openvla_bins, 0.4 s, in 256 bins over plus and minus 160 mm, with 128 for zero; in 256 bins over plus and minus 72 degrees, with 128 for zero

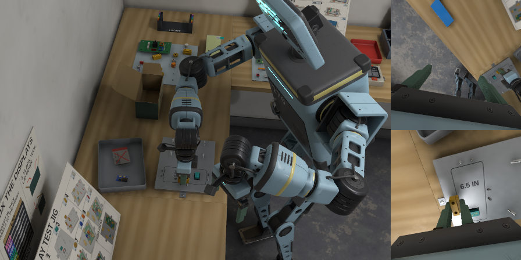R -42 174 1771, -6 70 71, 7 -71 70, 19. L 90 205 1388, -5 70 71, -53 -62 58, 110. Base. Camera 1430, 5 -70 -71

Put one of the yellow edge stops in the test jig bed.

130 132 132 129 128 128 0 128 128 128 128 128 128 255 128 128 128
